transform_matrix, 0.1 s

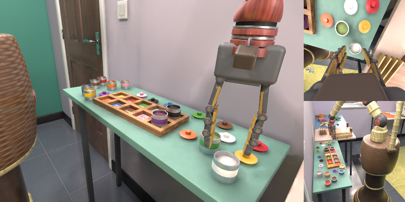R 488 -499 89, 0 1 -100, 44 -90 -1, 58. Camera 184 -646 275, 56 75 -35, 81 -59 4
matrix: 0.898 0.441 0.004 0.488 0.440 -0.898 0.012 -0.499 0.009 -0.009 -1.000 0.089; gripper: 0.058

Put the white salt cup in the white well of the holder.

matrix: 0.898 0.440 0.004 0.488 0.440 -0.898 0.003 -0.502 0.005 -0.001 -1.000 0.085
